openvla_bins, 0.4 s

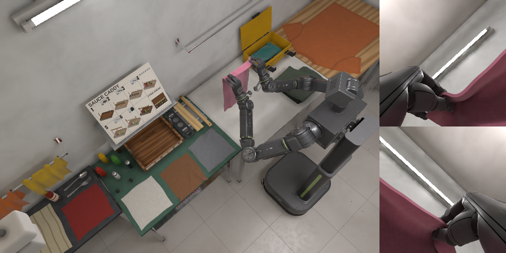R 368 -395 1693, -65 -71 28, 0 -36 -93, 0, tips 14 32 105, 19 42 106, 2 39 105, -10 38 102, -23 40 92. L 235 -292 1650, -64 -71 28, 0 37 93, 0, tips 15 -34 106, 17 -47 107, 7 -43 108, -11 -38 102, -23 -40 92. Base. Camera 1821, -10 -48 -87

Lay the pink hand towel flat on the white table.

128 107 146 113 140 124 0 128 128 128 128 128 128 128 128 128 128 128 128 128 128 128 128 106 145 115 139 123 0 128 128 128 128 128 128 128 128 128 128 128 128 128 128 128 128 128 128
